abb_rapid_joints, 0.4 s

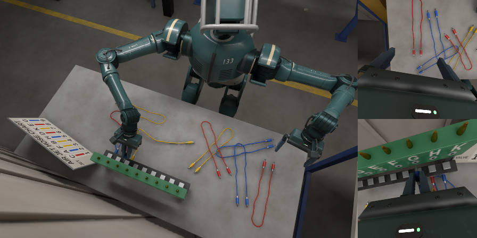R joints 94 47 -95 97 -117 66 57, 606 -229 960, 59 -1 -81, -1 -100 1, 13. L joints 107 95 -84 119 -86 90 13, 376 427 1038, 35 -5 -93, -19 -98 -1, 110. Torso joints 350. Base. Camera 744 116 1935, -36 -18 -91, -37 93 -3
T_ROB_R: MoveAbsJ [94.3,47.1,-95.3,97.2,-117.3,66.0,57.1], vmax, fine, tool0;
T_ROB_R: g_MoveTo 12.9;
T_ROB_L: MoveAbsJ [106.8,95.4,-84.2,118.9,-85.9,90.2,13.3], vmax, fine, tool0;
T_ROB_L: g_MoveTo 110.0;
Set_torso [350.1];
Set_base [0.0,0.0,0.0];

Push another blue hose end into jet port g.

T_ROB_R: MoveAbsJ [94.1,45.9,-95.0,94.2,-116.5,65.4,55.4], vmax, fine, tool0;
T_ROB_R: g_MoveTo 0.0;
Set_base [0.1,0.0,0.0];
